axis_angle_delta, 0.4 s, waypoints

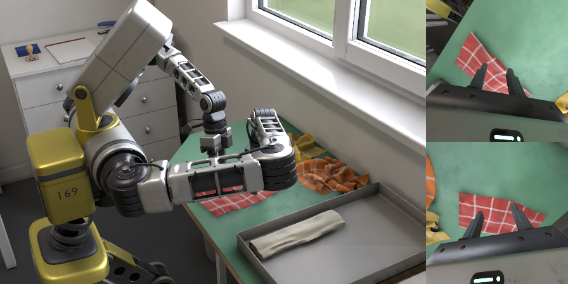R 443 -67 53, -2 8 -100, -82 -56 -3, 60. L 372 46 55, -6 -23 -97, 79 58 -19, 42. Base. Camera -143 -1078 875, 35 79 -50, 90 -43 -5

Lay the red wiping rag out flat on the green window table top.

right position: -1.5 -0.2 -0.1; rotation: 0.04 0.07 -1.00 11.6; gripper: 5.4
left position: 1.7 -0.7 -0.1; rotation: 0.17 -0.30 -0.94 13.5; gripper: 4.2
base: -0.1 0.0 0.0
